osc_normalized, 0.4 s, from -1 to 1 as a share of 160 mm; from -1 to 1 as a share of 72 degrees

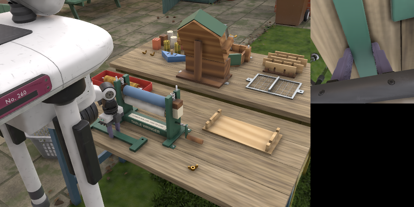R 564 186 795, 0 0 -100, 100 -5 0, 36. Base. Camera -217 -623 1636, 69 49 -53, 55 -83 -6

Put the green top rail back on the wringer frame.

[-0.002, -0.002, 0.109, 0.000, 0.000, 0.000, 1.00, 0.000, 0.000, 0.000]
